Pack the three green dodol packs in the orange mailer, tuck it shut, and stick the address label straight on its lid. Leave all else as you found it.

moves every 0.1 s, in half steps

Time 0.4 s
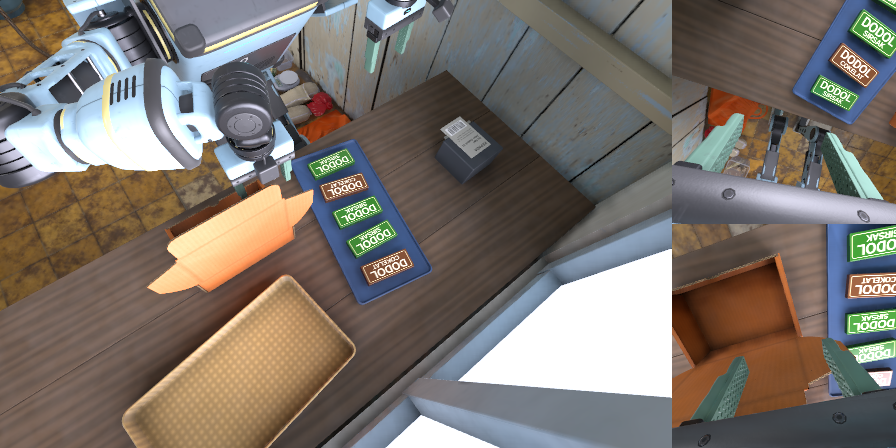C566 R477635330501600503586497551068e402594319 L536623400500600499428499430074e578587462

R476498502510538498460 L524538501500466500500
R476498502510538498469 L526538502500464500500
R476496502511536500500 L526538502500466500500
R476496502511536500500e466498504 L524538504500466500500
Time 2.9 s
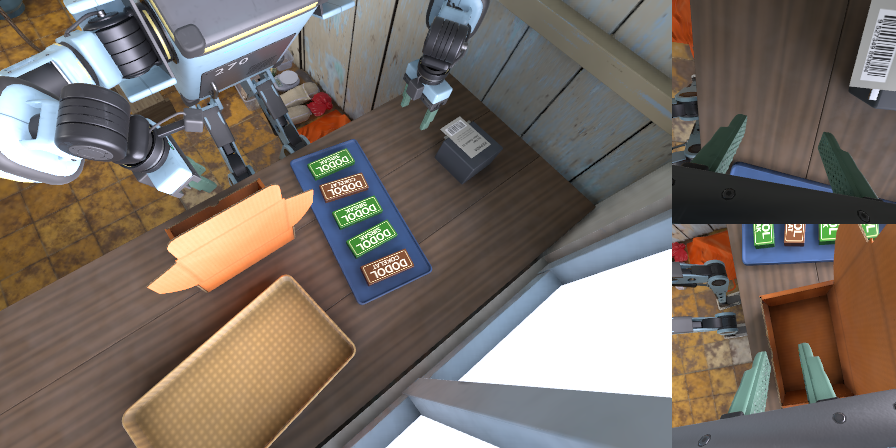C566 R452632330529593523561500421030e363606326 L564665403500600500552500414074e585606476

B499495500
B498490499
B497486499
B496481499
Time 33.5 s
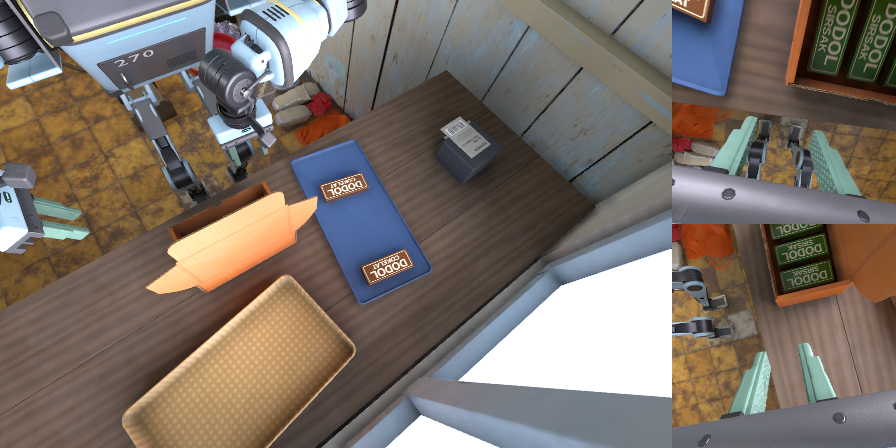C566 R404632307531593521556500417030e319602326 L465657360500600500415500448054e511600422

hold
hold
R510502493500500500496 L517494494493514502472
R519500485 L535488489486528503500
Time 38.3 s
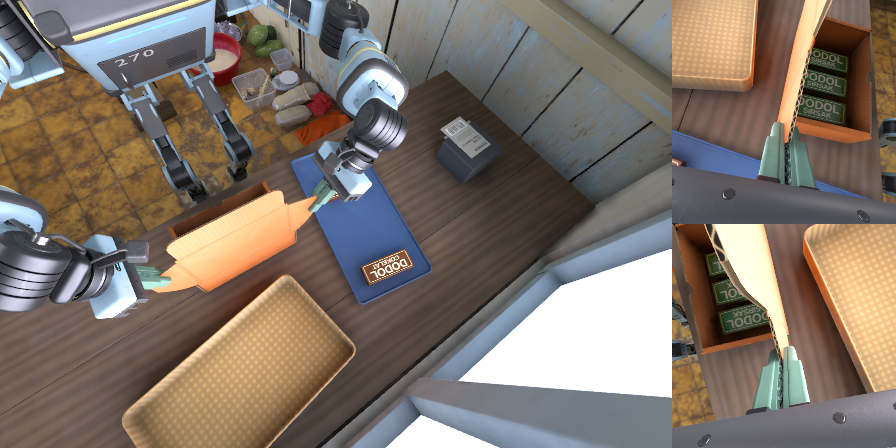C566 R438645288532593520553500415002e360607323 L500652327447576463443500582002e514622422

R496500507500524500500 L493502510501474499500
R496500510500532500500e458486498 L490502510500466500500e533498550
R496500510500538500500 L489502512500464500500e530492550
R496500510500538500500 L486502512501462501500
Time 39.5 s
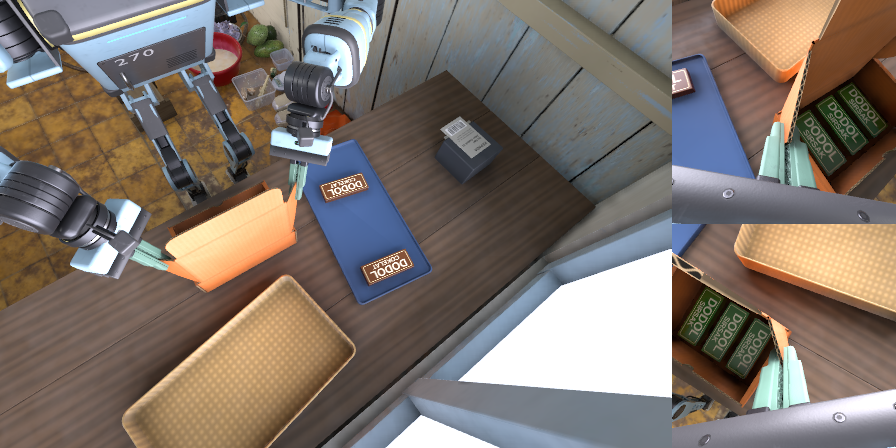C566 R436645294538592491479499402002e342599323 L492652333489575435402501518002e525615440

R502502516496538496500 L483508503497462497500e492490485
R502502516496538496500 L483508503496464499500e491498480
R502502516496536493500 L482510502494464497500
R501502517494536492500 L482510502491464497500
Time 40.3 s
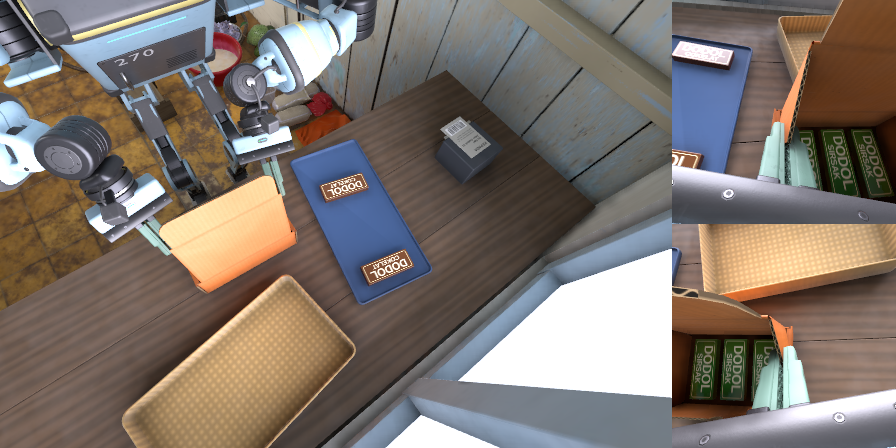C566 R437647301535586462431497428002e341592325 L484654334529565430407503464002e518616428

R499508516491532486500 L484514499486468498500
R498510517490528485500 L486516500484472496500e475516463
R495512520485520483500 L489520503480478492500e476518470
R492516520481514482500 L490524507477486489500
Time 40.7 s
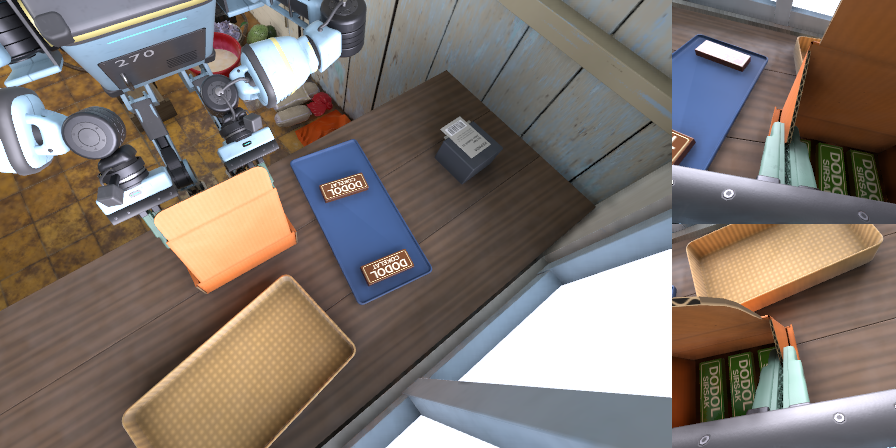C566 R436649306535576445416501446002e342592325 L479657335548552429418499443002e513620421

R489520520475508482500 L495526509474492487500
R488522519473502482500 L496528510474496484500
R489522517474498484500e496522493 L497528509477500481500
R489522514477496487500e500522494 L500526508480502481500e494522495
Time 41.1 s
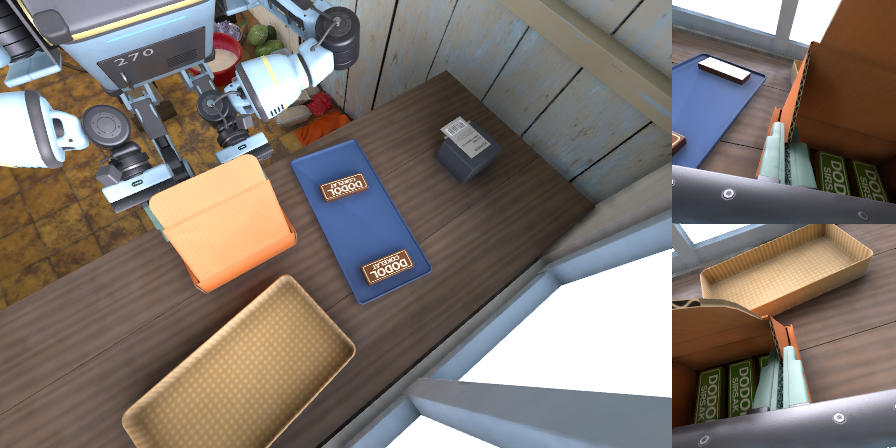C566 R433654310543558431414502449002e341597324 L477661337555530422419497442002e511627419

R492516512480494492500 L502522510484504485500
R495512509484494496500 L503516506491504489500
R497508506491496497500 L503512503496502493500
hold
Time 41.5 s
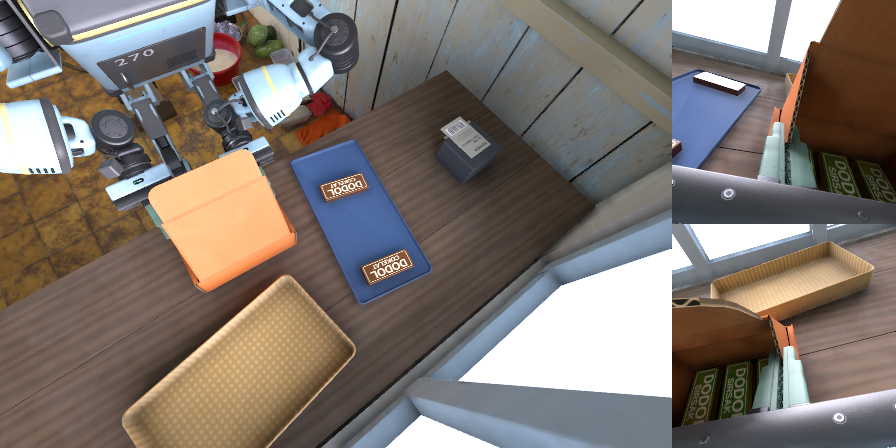C566 R432656312548546426416500446002e341601323 L477664338554516417416499445002e511629419

L503504500503498500500
hold
R501498501501498501522
hold
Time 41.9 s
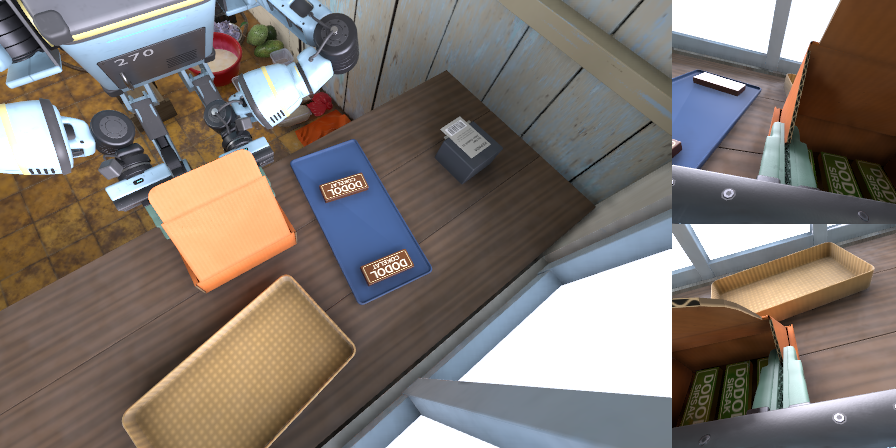C566 R432656311548547426416500445002e341601323 L477664338554517417416499445002e511629419

R500500500
hold
R496498502
R479486516502494507500
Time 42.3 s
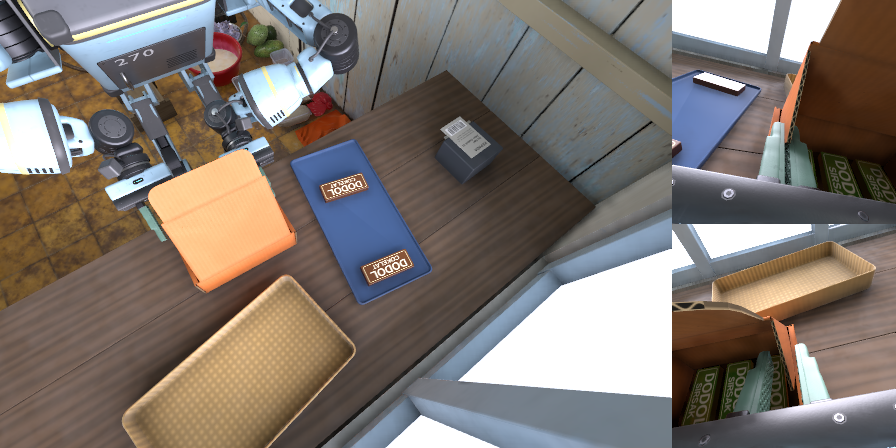C566 R432656312549547426417500445024e340600323 L477664338554517417416499445002e511629419

R461474529503486511500
R458474515505478518500e420502509
R466482493505472524503e411520510
R470488480506470525500e420514515
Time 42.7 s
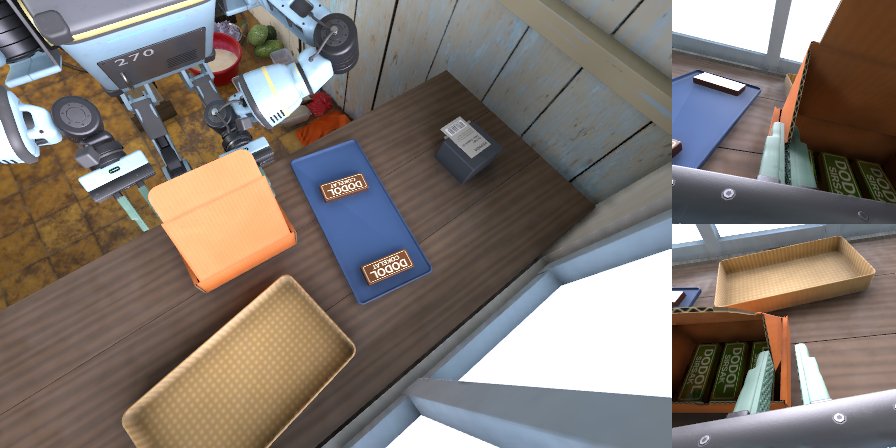C566 R424651315552556436427491433025e325600325 L477664338554516417416499445002e511630419

R475484480505470524539e434504518
R484472479505470524500e452500516
R494460480505470524500e471498511
R502450483505472524500e493494504
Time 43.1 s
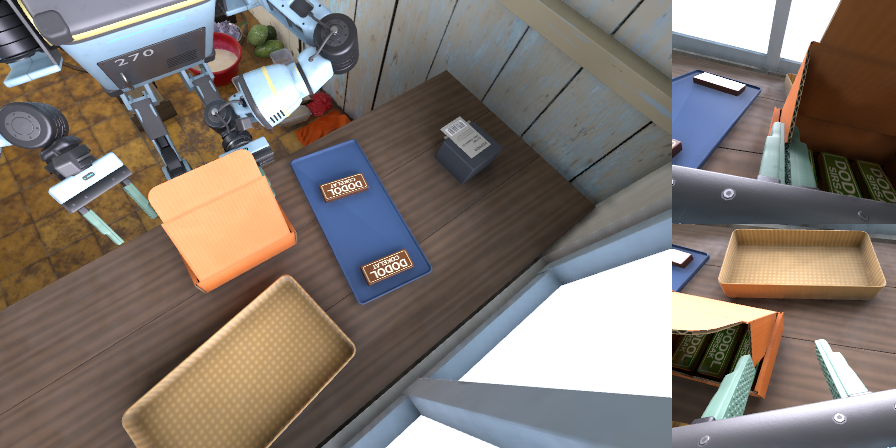C566 R420646311554566448443483419062e314600328 L477664338554516417416499445002e511629419

R508446486505472527500e510492498
R511444486505470527500e521490495
R512444487506470525500e530484495
R512444487505470524500
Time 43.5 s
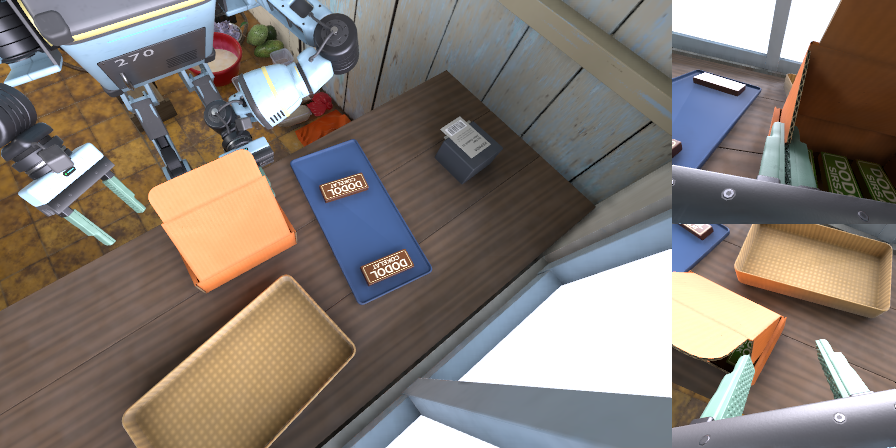C566 R422633307550579464469478408064e318598327 L477664338554516417416499445002e511630419

R514446491505470524500
R520456497505470524500
R526468502505470524500
R531480510504470525500
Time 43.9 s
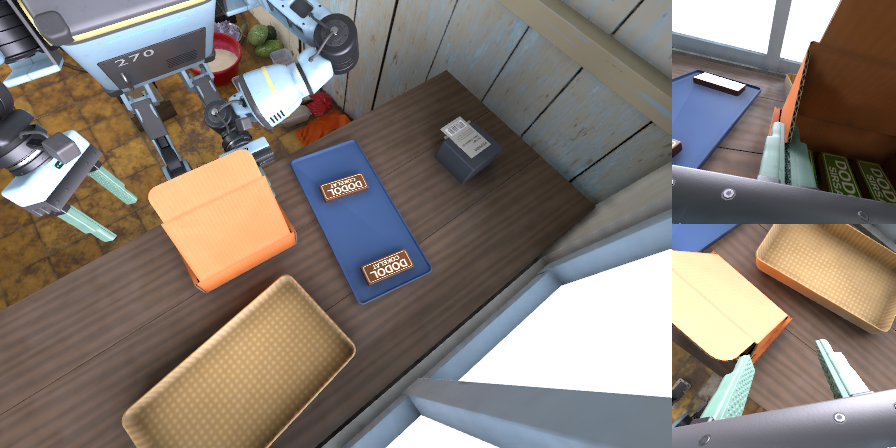C566 R426623306541588478494478403064e329592327 L477664338554516417416499445002e511630419

R537492516504470525500
R543500521506470525500
R545506526506472525500
R546506527505472524500
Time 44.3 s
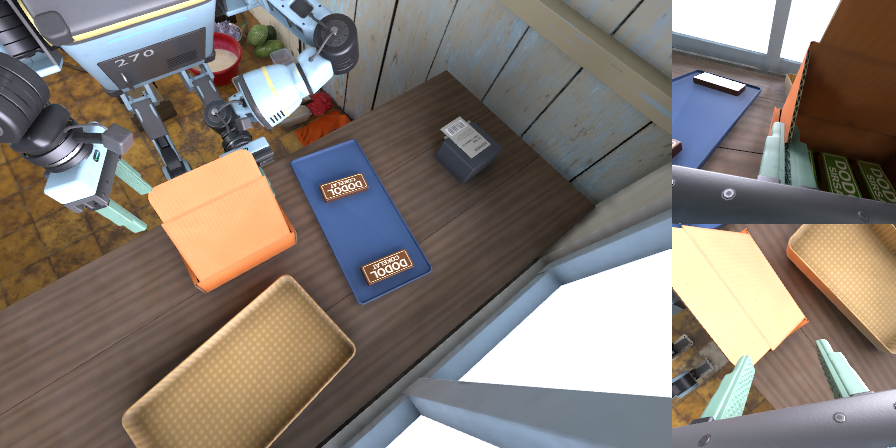C566 R435622311527596490520484403064e346589327 L477664338554516417416499445002e511630419

R545508526505472524500
R546508524505470524500
R546506524505470524500
R546504524505472524500e590488536
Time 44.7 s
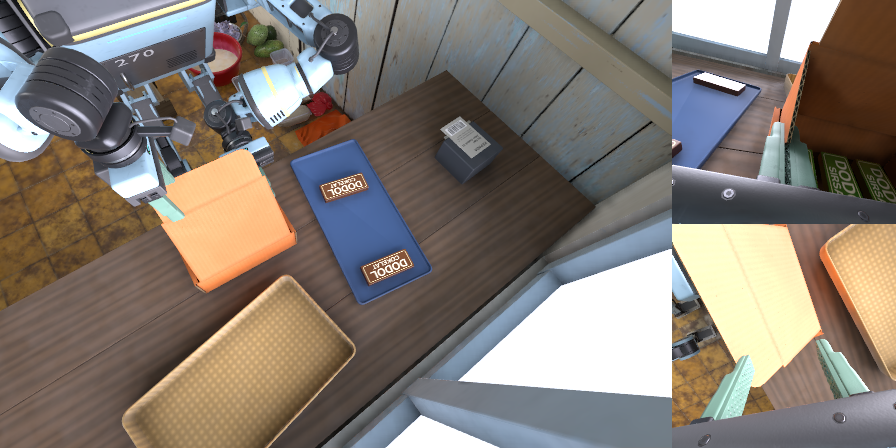C566 R444623316513599497541492409064e365588330 L477664338554516417416499445002e511630419

R542506523503474523500e583488540
R526502516502484513500
hold
R499500499500500500500
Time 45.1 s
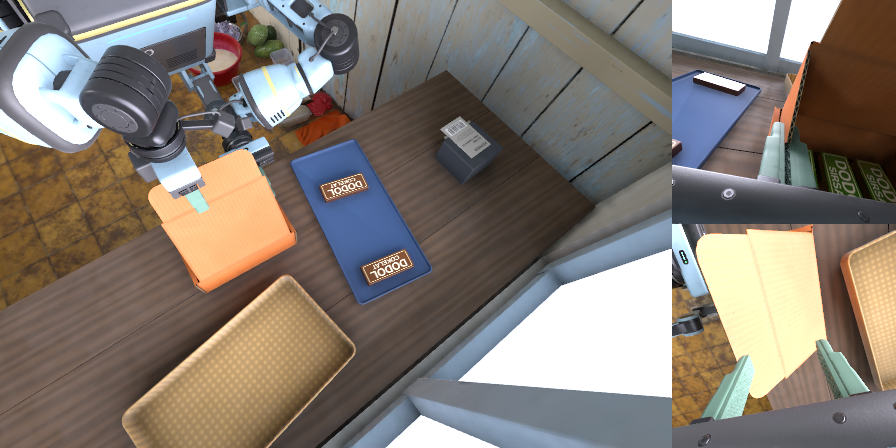C566 R451624320500600501555501416064e377586336 L477664338554516417416499445002e511630419

hold
R501506499500500500503
R503538494
R501566493500502500500
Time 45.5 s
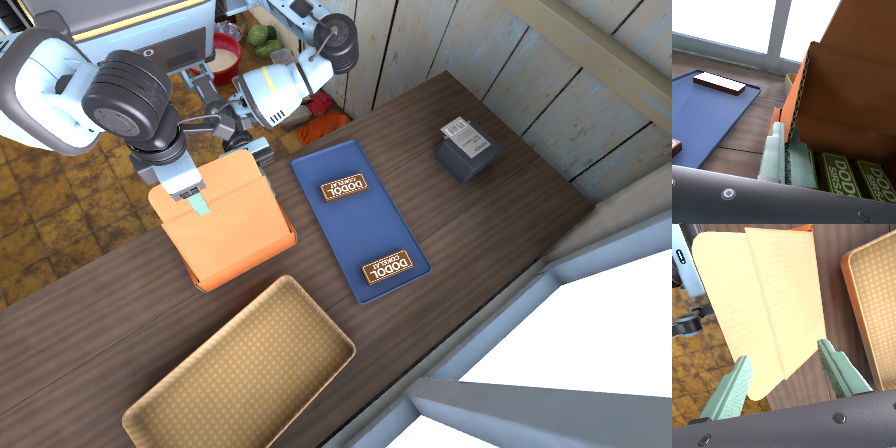C566 R451627319500600501555501416067e377588335 L477664338554517417416499445002e511630419

R494558503
R486534517
R487526523
R488532522
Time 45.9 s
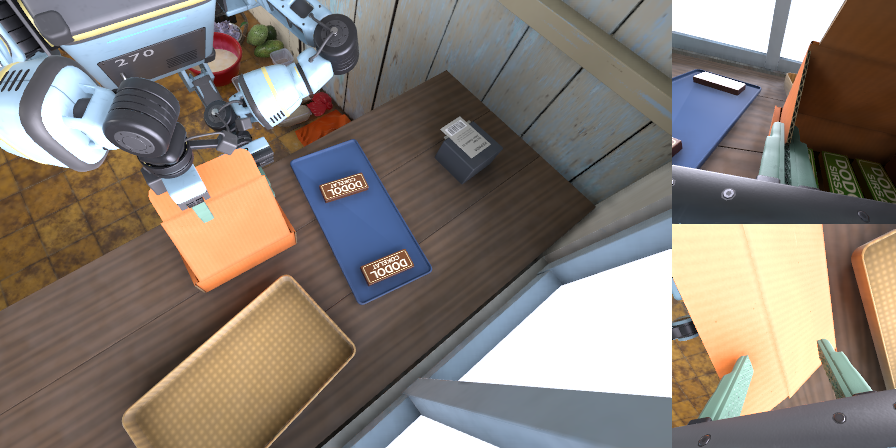C566 R449637322500600500554500416066e373591332 L477665339554517417416500445002e511630419

R491540516
R495544509
R499544501
R503542494
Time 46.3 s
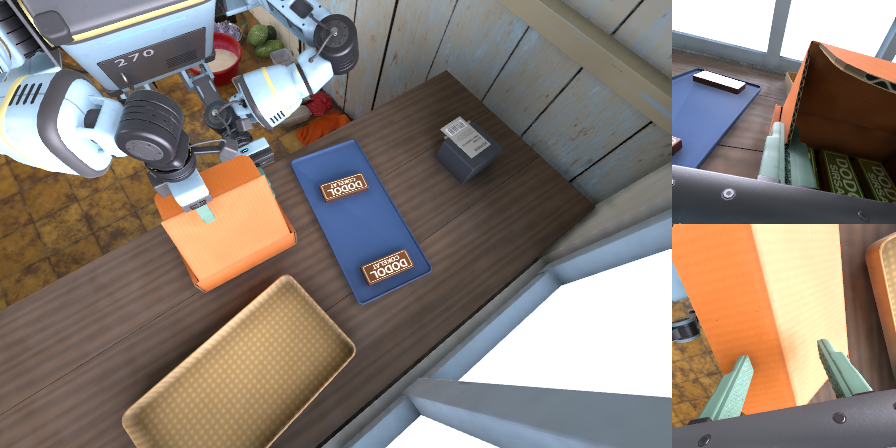C566 R448643324500600501554501416067e371594330 L477665339554517417416500446002e511630419

R505538489
R508536486
R511532483497500500500
R511526483496500499500
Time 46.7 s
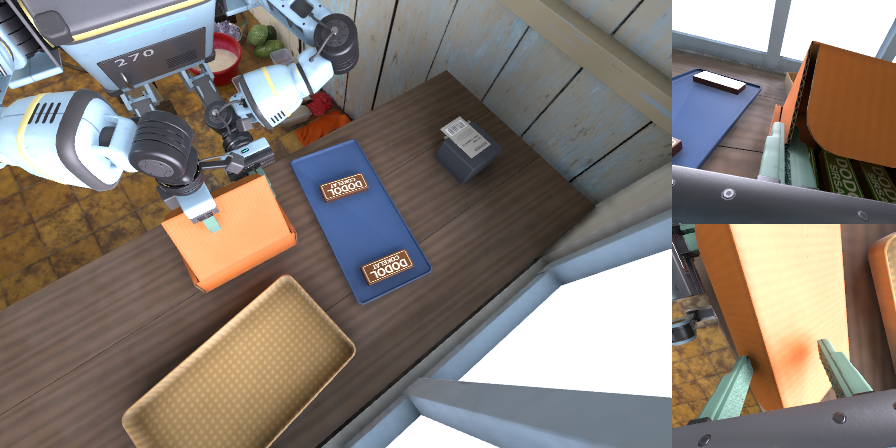C566 R449650321499600501554501416067e373598329 L478665338554517418416500445002e511630419

R504512493490500493500
R496502504484500491500e474484495
R495500506488500492500
hold
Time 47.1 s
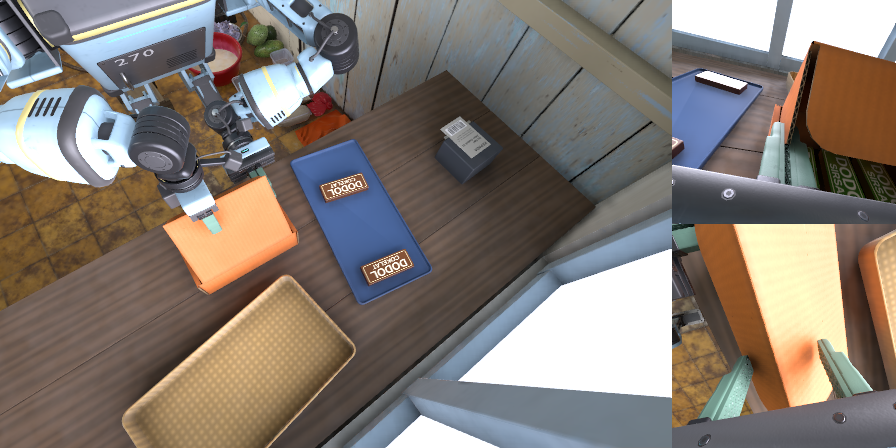C566 R449651322504600494554493416067e370596328 L478665338554518418417500445002e511629419

R501502499 L500500500
R501502499499500501473
hold
R501500499499500499500
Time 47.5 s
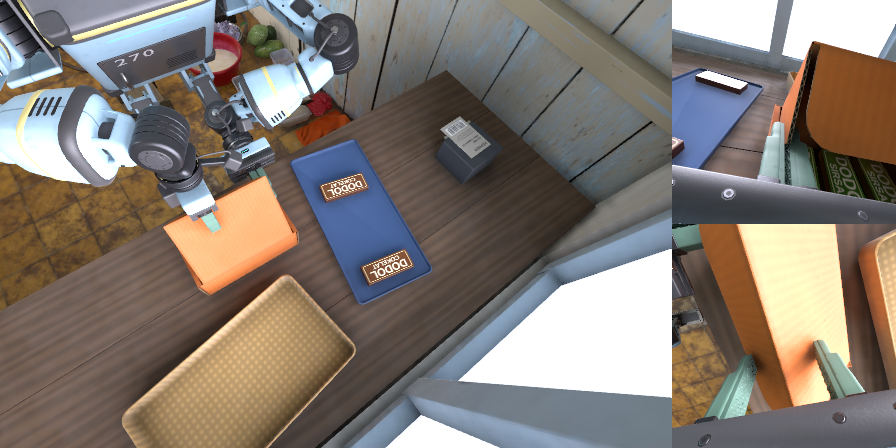C566 R449652321504600493554492416053e370596329 L478665338554518418417500445002e511630419

hold
hold
hold
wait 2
L503500500499498499520
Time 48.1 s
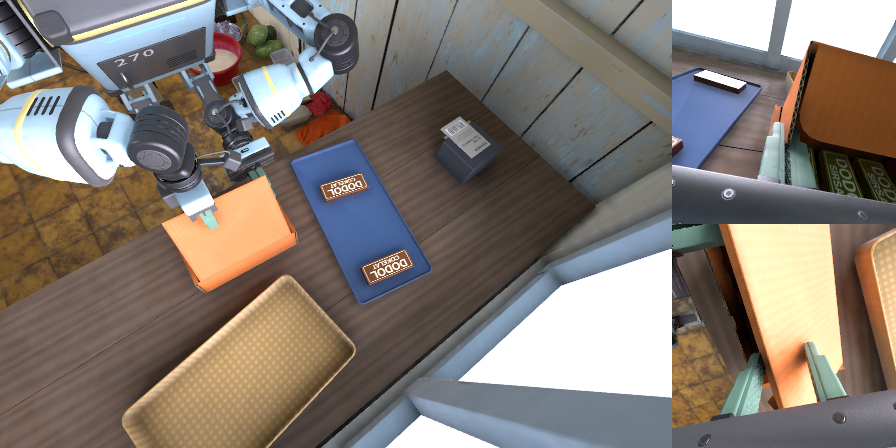C566 R449652321505600493554491416041e369596328 L477665338554518418416500445002e511630419

hold
hold
hold
L493498510
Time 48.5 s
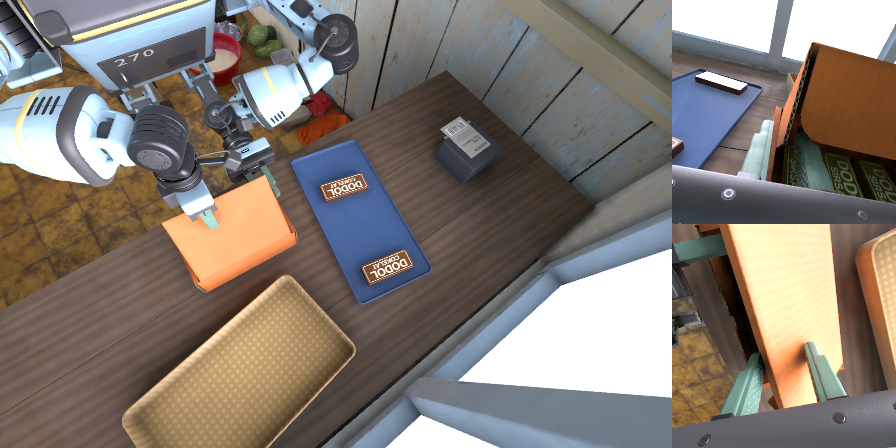C566 R449652321505600493554491416041e369596328 L478665338555517418417500445022e511630419

L480494530e496500496
L472490545e496500496
L473490549e499500499
R499506504497500497500 L494494547506500503500e512496514
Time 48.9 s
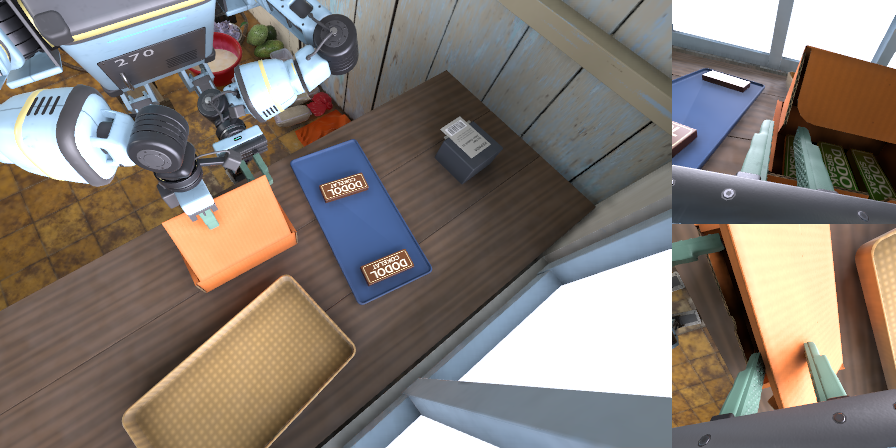C566 R449652321505600493554491416041e369596328 L473663347555517418417500445022e511630419

R495512509490500493500 L527498544513500507500e534486540
R492518512481500491500 L553496537517500508540e547476561
R490524513477500487500 L566494526519502507500e550466572
R490528513474500484500 L575488511521506498500e546456576
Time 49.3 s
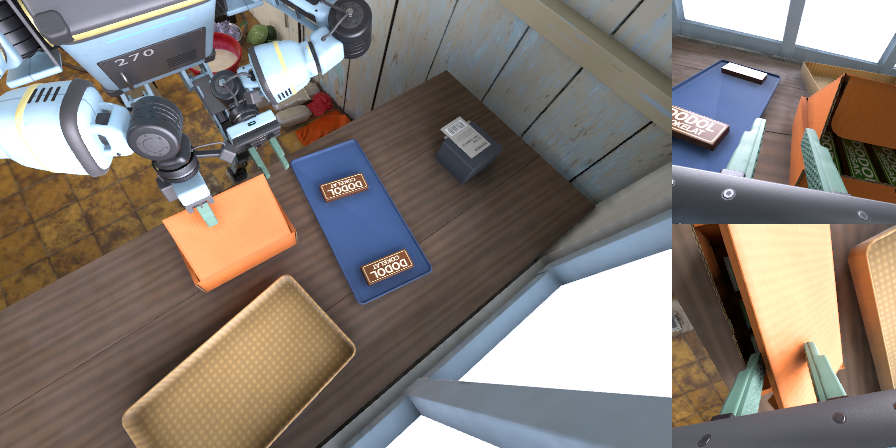C566 R448655323512597480552477418041e364595327 L482662355553529420416502445045e520625430

R490530513473500482500 L587478489524512487500e539448578
R492532512473500482500 L596474483525516479500e534444581
R493532510473498482500 L595478490523516478500e528448578
R495532509474498484500 L592484507523516478500e522460581
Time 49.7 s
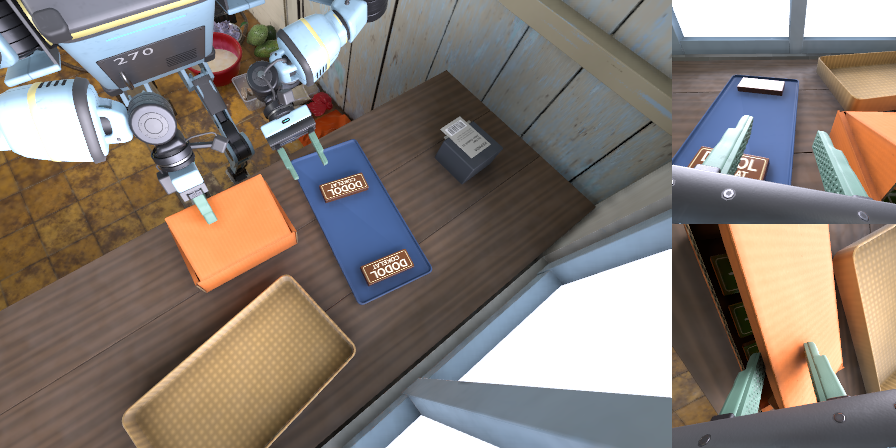C566 R446661326526588460547452426041e360594326 L502657353549536421413522456062e527613447

R495528506477500487500 L591490526526516478500e521474591
R495520506491500495504 L589494543525516479500e514476599
R495514509513500510500 L585502555523516478500e510484603
R496506507529500519506 L584502560523516478500e506504607
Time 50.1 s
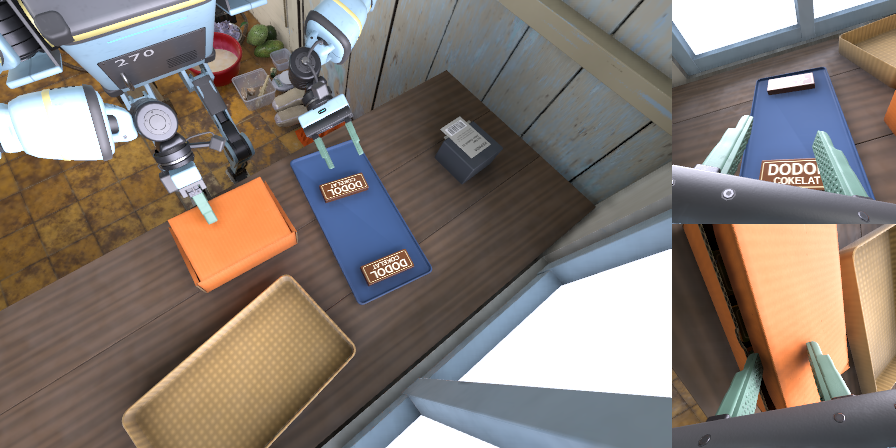C566 R445666328529585455545447429045e361596326 L521656361546543422414543473062e530609468

R495504509532500522500 L585504564525514477500e500520602
R493504510532500522506 L585506564526514478500e494524594
R495502509533500520500 L584502563523516478500e489524591
R493502510532500519506 L585502564523516478500e484524581
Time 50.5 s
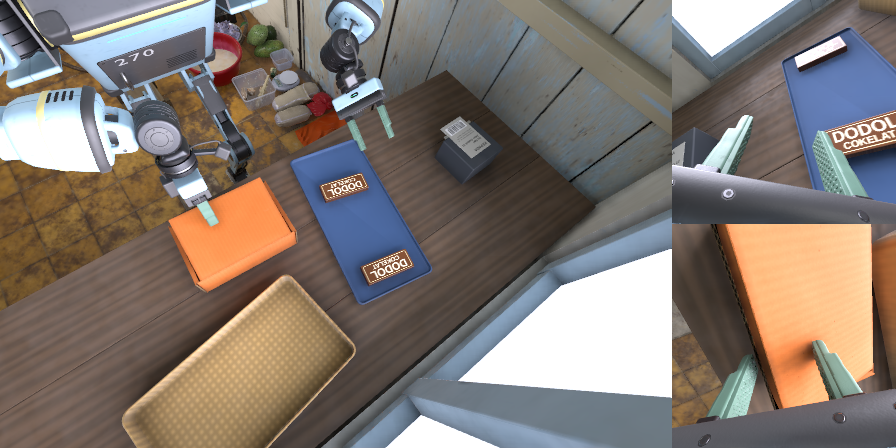C566 R444666329515596477552472419057e362597326 L540657375545550426420560492062e529613490

R493506510530500520500 L585502564525516477500e482522571
R495508509527500518503 L587502563525518477500e482520560
R496512507524500515500 L587504563525518477500
R497516506516500512500 L585504564525516477500
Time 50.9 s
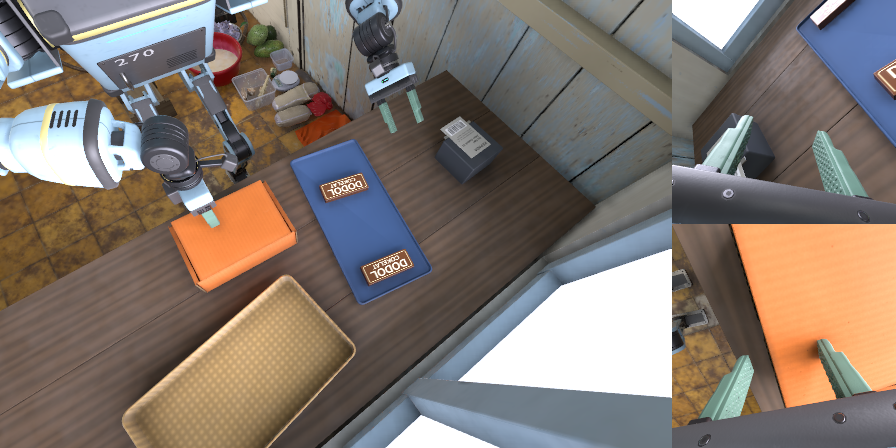C566 R443667331503600497554496416066e365601326 L558658389545555430432572514062e526618504

R497520503 L585502564525516477500
R497520503501500501500 L585502564525516477500
R499518501 L585502564525516477500
R499514501 L587502563526516478500
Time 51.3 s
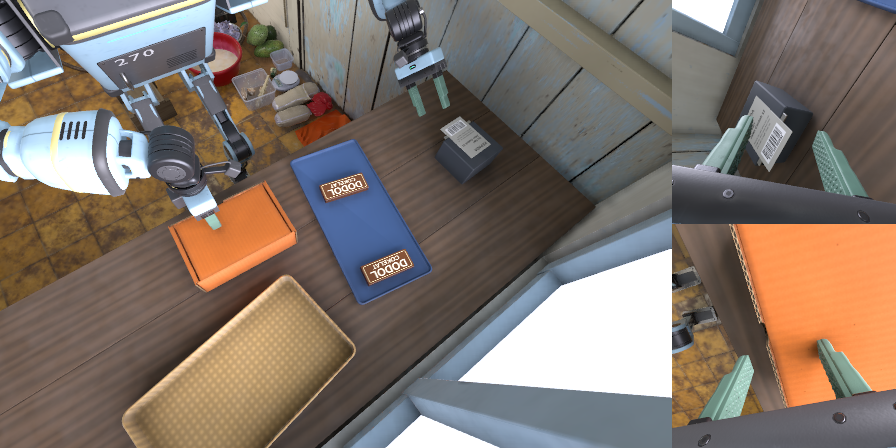C566 R442670332500600500554500416066e366603326 L577658403547560435448578534062e523620510

L588502564526516478500
L567504549519514482500
L533502523
hold
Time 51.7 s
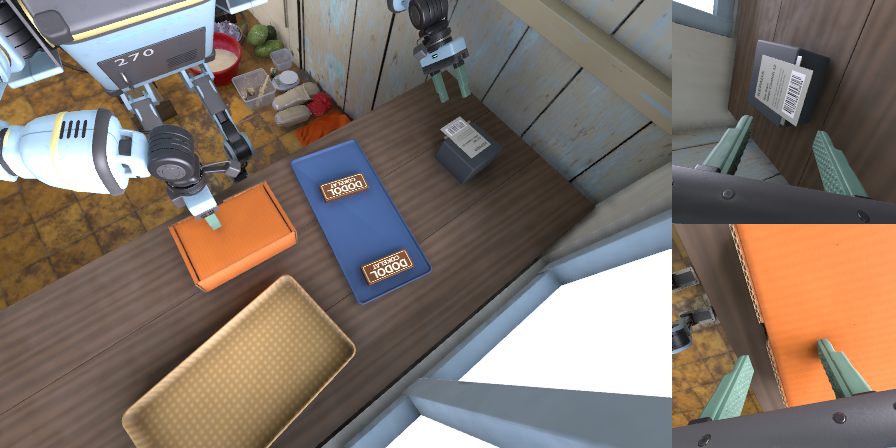C566 R442671332501600499554499416066e366603326 L591658414548563439460578549062e522621511

L500500497501500499500
hold
hold
hold
hold
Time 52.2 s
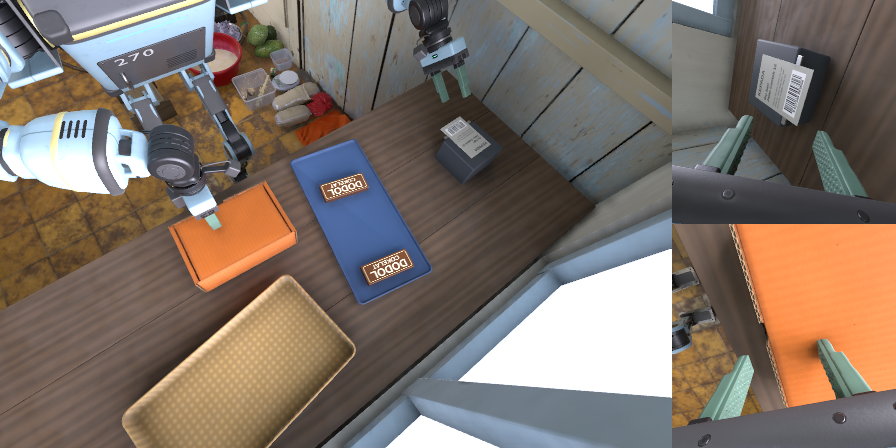C566 R442671332501600499554499416066e366603326 L591658413548563439461578549062e522621511

L500502497
hold
hold
hold
R497474497 L498512479
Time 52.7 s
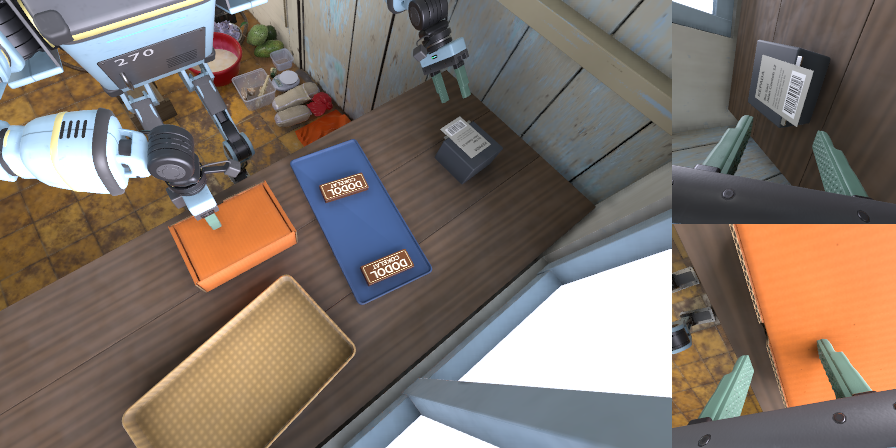C566 R442671332501600499554499416066e366603326 L591659413548563439461578549062e522620511

R495442487503500503460e495470506 L496522458
R487438455501500501460e479472502 L499526452
R475460427501500501460e473488497 L506524459
R469478408500500500463 L512526467
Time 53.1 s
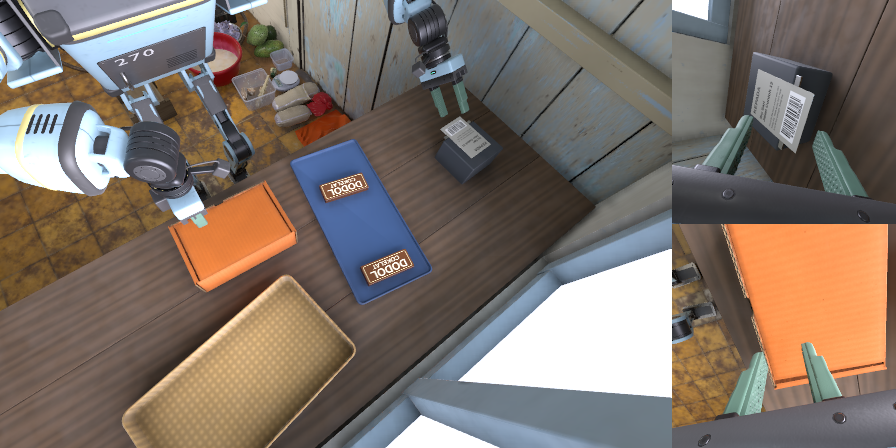C566 R439660323500600500554500416029e363599326 L591664404548563439461578550062e526619503

R467486401 L516524474
R467490401 L515520484
R470490409 L511512488
R480494445 L504506493
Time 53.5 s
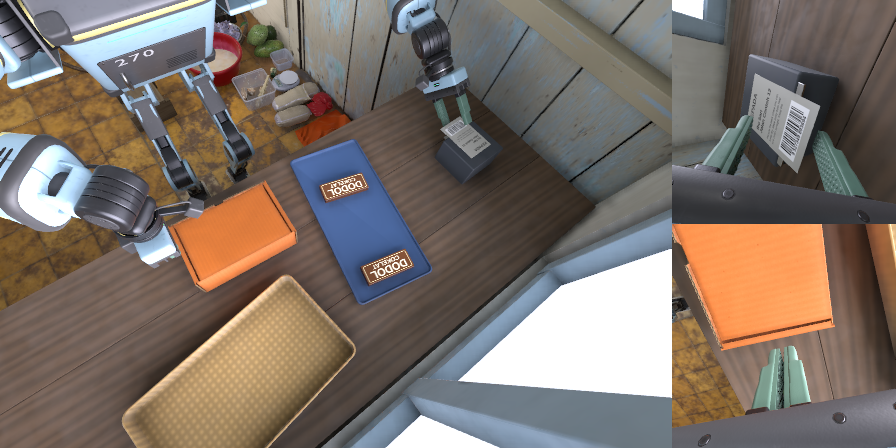C566 R433657302500600500554500416003e359601324 L594668400548563439461578550062e528618497

R492498482 L501502499
hold
L500500500500500500460
L500500500500500500460
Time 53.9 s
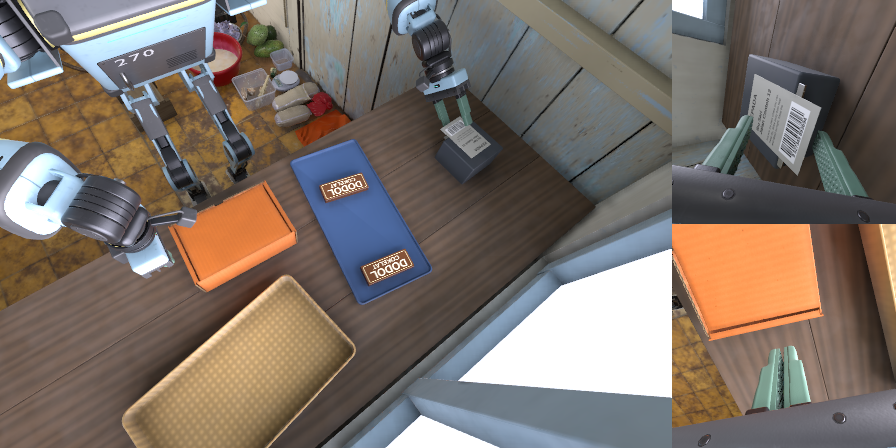C566 R432657300500600500554500416003e358601324 L594668400548563439461578549058e528618497

L500500500500500500460
L500500500500500500460
R501500499 L505498494499500499470
hold
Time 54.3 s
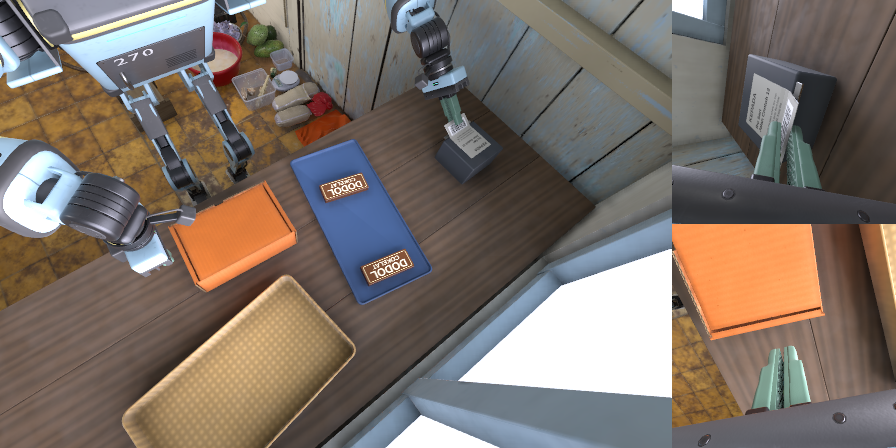C566 R431657300500600500554500416003e358601324 L593667401548563439461578549001e528618498

hold
hold
hold
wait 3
R504502498
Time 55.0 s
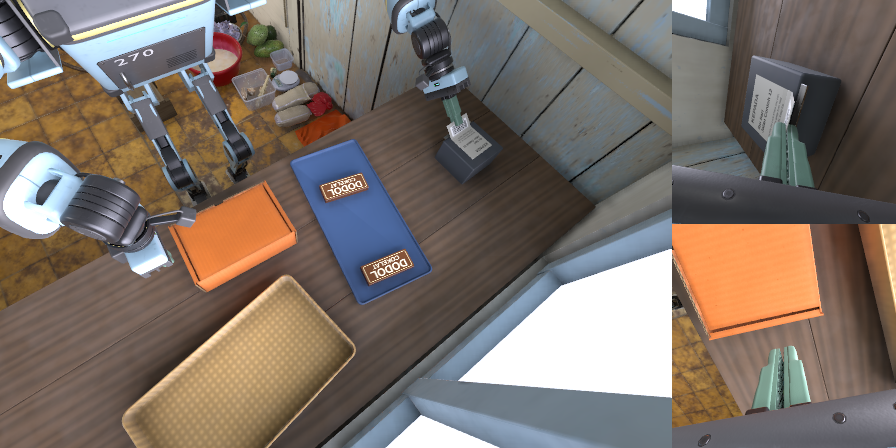C566 R431657300500600500554500416003e358601324 L594667400548562439461578549000e528618498

R506502497
hold
hold
hold
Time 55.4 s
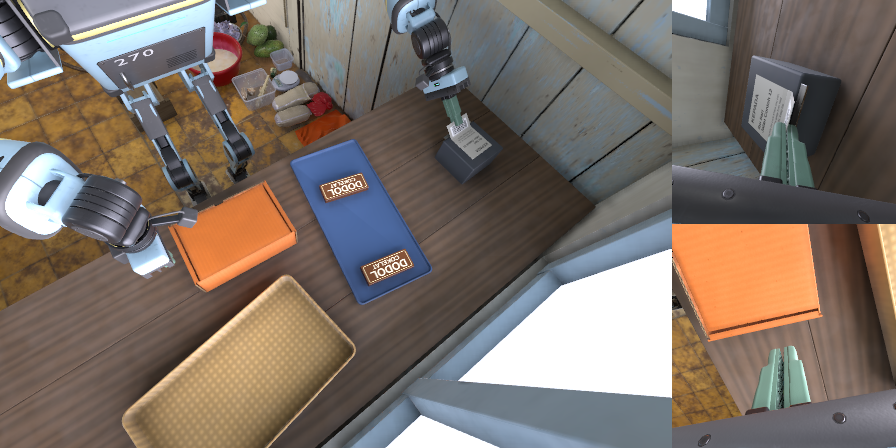C566 R432657300500600500554500416003e359601324 L594667400548562439461578549000e528618498

L500488500
L497466506
L492440512
L481432515499500499500
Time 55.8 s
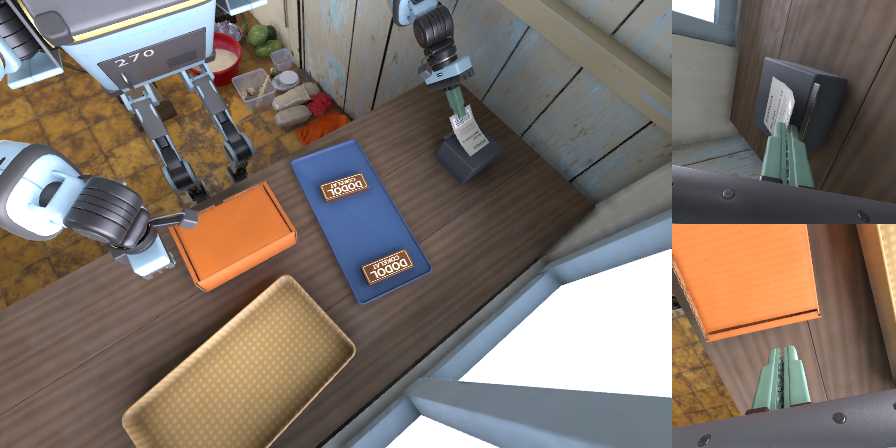C566 R432657299500600500554500416003e359601324 L593661401548563439461578549000e527618500

L460442496496502496500
L441460472496502496500
L428480454494502497500e500492494
L422492443494502497500e504490481
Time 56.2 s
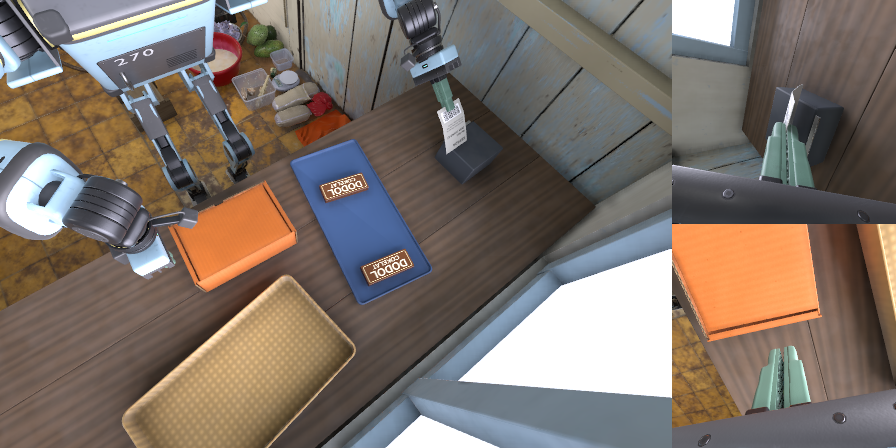C566 R432657299500600500554500416003e359601324 L579651395549559436464581547000e526617502

L420500442497502497500e508488474
L420500442497502497500e510490469
L422498440494502497500e510488463
L422500440494502497500e511486456
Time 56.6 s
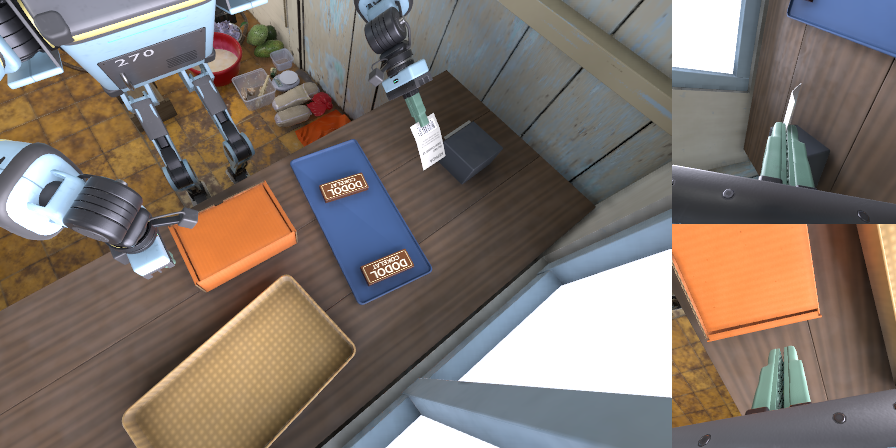C566 R432657299500600500554500416003e359601324 L562651382550556433466583544000e528614496

L420500442496502496500
L420500442496500496500
L422502443496500499500
L423500441496502499500
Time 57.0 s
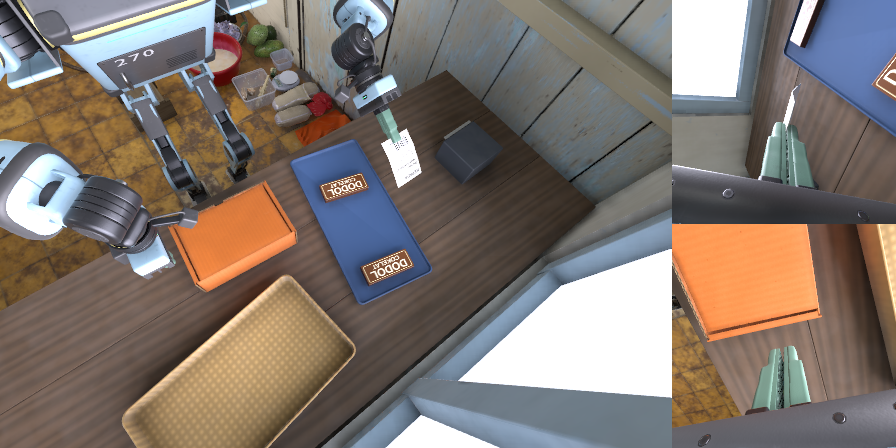C566 R432657299500600500554500416003e359601324 L547650370551553432468585542000e530612483

L423498441496502496500e503486426
L420498442496502496500e499482419
L420500442496502496500
L421500444496502496500
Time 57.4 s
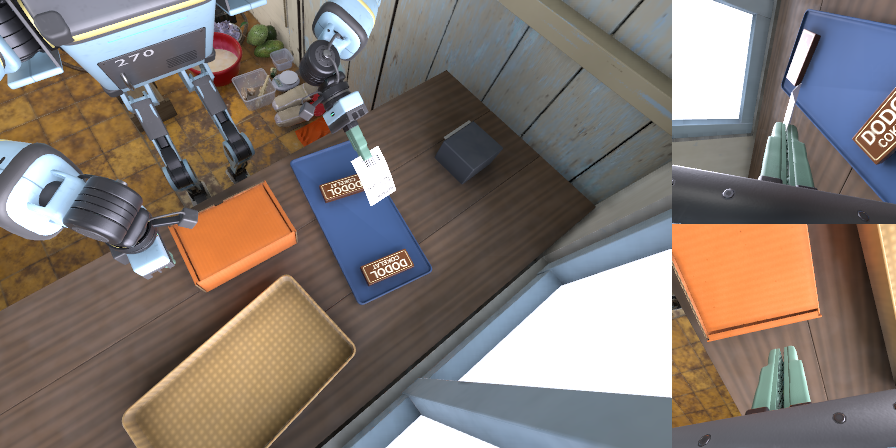C566 R432657299500600500554500416003e359601324 L528650356551548429472588539000e530609466

L417500452494502497500
L412502456496502499500e482496417
L411504460497502497500e478494416
L410506464496502496500e472498419
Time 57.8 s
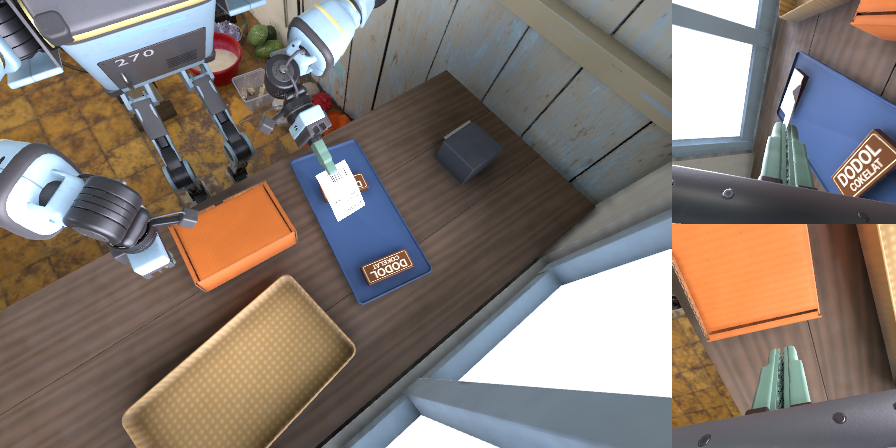C566 R432657299500600500554500416003e359601324 L508651346551545427474589537000e527609448

L408506466496502496500
L410506467496502496500
L408506466496502496500
L408504466494502497500e452506419
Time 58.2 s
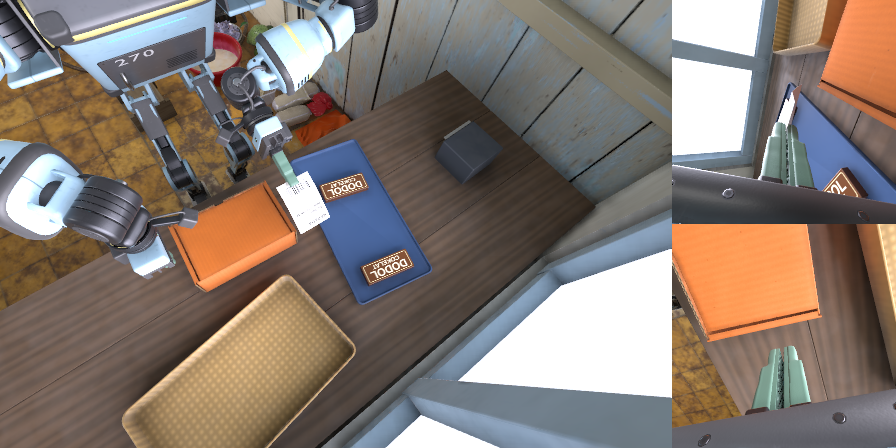C566 R432657299500600500554500416003e359601324 L491652340551541425477591534000e519611430

Re501496501 L408504466e441502420
L410504467497500497500e440508424
L410502467496502496500e436510428
L409510469496502496500e430512431
